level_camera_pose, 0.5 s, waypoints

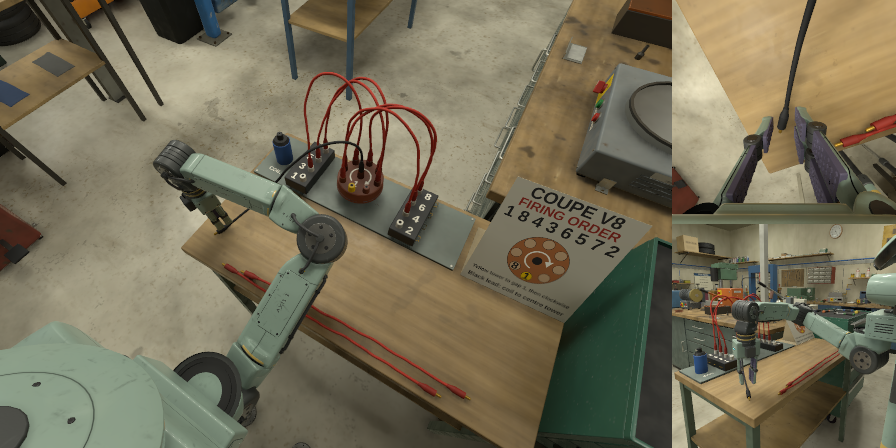R -337 780 481, 5 100 4, 61 0 -80, 27. Base. Camera 851, -1 86 51, 100 1 0
R416695370505600504561500420027 B500500500

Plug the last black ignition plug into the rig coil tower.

R416705370509600505544500410027
